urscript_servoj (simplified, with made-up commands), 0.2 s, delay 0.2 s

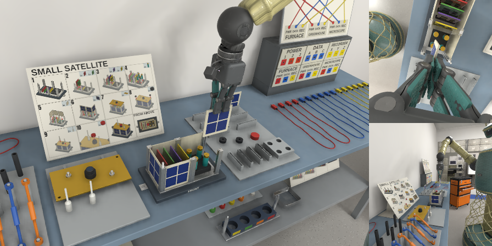R joints 141 26 37 118 -53 -54 -6, 633 -111 1065, 0 0 -100, 89 -46 0, 2. Torso joints 657. Camera 333 580 1518, 42 -70 -57, -82 -56 9
servoj([2.4688, 0.4595, 0.6420, 2.0546, -0.9322, -0.9476, -0.0985])
rq_move(250)
set_torso([0.657])

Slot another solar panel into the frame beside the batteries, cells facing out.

servoj([2.4100, 0.3820, 0.6567, 2.0629, -0.9576, -0.8630, -0.0173])
rq_move(255)
set_torso([0.658])
